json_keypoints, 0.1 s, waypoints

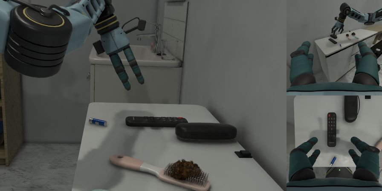R 506 -387 137, 34 -32 -88, -71 -71 -1, 80, tips 19 -48 131, 19 48 131, -19 48 131, -19 -47 131. L 447 62 216, 19 -98 -7, -98 -18 -3, 112, tips 19 66 131, 19 -66 131, -19 -66 131, -19 66 131. Camera -117 -916 316, 76 60 -27, 63 -78 6
{"right": {"points": [465.2, -348.3, 242.8, 541.0, -351.7, 137.2, 470.2, -422.3, 136.0], "thumb": [18.6, -48.0, 130.9], "index": [18.6, 48.2, 131.1], "middle": [-18.6, 47.8, 130.8], "ring": [-18.6, -47.3, 130.7]}, "left": {"points": [424.7, 179.8, 224.8, 382.3, 50.1, 214.1, 511.7, 74.3, 218.6], "thumb": [18.6, 66.1, 131.0], "index": [18.6, -66.2, 131.0], "middle": [-18.6, -66.2, 131.0], "ring": [-18.6, 66.2, 131.0]}}

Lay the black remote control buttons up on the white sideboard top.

{"right": {"points": [442.6, -339.7, 271.4, 516.5, -343.3, 164.5, 445.4, -414.0, 164.7], "thumb": [18.6, -47.9, 130.5], "index": [18.6, 48.5, 131.1], "middle": [-18.6, 48.1, 130.8], "ring": [-18.6, -47.1, 130.6]}, "left": {"points": [424.8, 180.4, 224.8, 382.5, 50.7, 214.0, 511.8, 75.0, 218.6]}}
